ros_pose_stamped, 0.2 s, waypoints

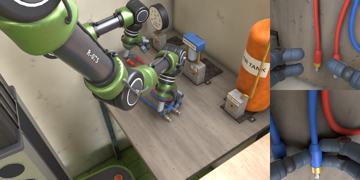R 432 -7 0, 13 -13 -98, 94 35 7, 8, tips 0 -12 125, 12 13 129, -12 13 130. L 440 299 72, 30 18 -94, -94 -10 -32, 28, tips 0 23 130, 12 -22 130, -12 -22 130. Base. Camera 111 -561 794, 22 66 -72, 91 -41 -11
right_pose: {position: {x: 0.4318, y: -0.0068, z: -0.0001}, orientation: {x: 0.571, y: 0.816, z: -0.018, w: 0.091}}
right_gripper: {position: 0.0078}
right_thumb: {thumb_x: 0.0000, thumb_y: -0.0117, thumb_z: 0.1251}
right_index: {index_x: 0.0115, index_y: 0.0129, index_z: 0.1295}
right_middle: {middle_x: -0.0115, middle_y: 0.0134, middle_z: 0.1297}
left_pose: {position: {x: 0.4404, y: 0.2994, z: 0.0716}, orientation: {x: -0.740, y: 0.648, z: -0.057, w: 0.169}}
left_gripper: {position: 0.0279}
left_thumb: {thumb_x: 0.0000, thumb_y: 0.0231, thumb_z: 0.1296}
left_index: {index_x: 0.0115, index_y: -0.0219, index_z: 0.1304}
left_middle: {middle_x: -0.0115, middle_y: -0.0219, middle_z: 0.1304}
base: {forward: 0.0000, left: 0.0000, turn_left: 0.000}

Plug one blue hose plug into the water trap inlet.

right_pose: {position: {x: 0.4309, y: -0.0074, z: 0.0093}, orientation: {x: 0.544, y: 0.835, z: 0.006, w: 0.084}}
right_gripper: {position: 0.0000}
right_thumb: {thumb_x: 0.0000, thumb_y: 0.0063, thumb_z: 0.1128}
right_index: {index_x: 0.0115, index_y: -0.0058, index_z: 0.1184}
right_middle: {middle_x: -0.0115, middle_y: -0.0056, middle_z: 0.1192}
left_pose: {position: {x: 0.4400, y: 0.2994, z: 0.0717}, orientation: {x: -0.740, y: 0.648, z: -0.057, w: 0.169}}
left_gripper: {position: 0.0285}
left_thumb: {thumb_x: 0.0000, thumb_y: 0.0233, thumb_z: 0.1297}
left_index: {index_x: 0.0115, index_y: -0.0224, index_z: 0.1306}
left_middle: {middle_x: -0.0115, middle_y: -0.0224, middle_z: 0.1306}
